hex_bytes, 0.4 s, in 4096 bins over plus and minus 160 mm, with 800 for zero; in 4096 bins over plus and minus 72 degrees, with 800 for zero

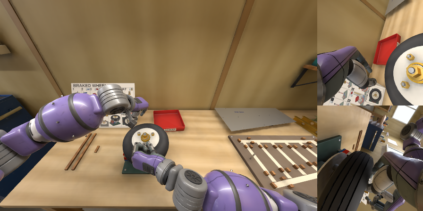R -59 368 260, -15 24 96, -99 -1 -15, 8, tips 15 30 124, 15 64 126, 7 43 73, -10 40 66. L -94 330 391, -23 92 33, -65 11 -75, 9, tips 15 -30 125, 15 -64 125, 6 -44 74, -10 -40 66. Base. Head 0 34. Camera 1358, 0 56 83, 100 0 0

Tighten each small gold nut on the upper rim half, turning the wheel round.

80A7E980978080482BEA2800800800800800800800800800800800800800800800800800800E83800800800800800800800800800800800800800800800800800
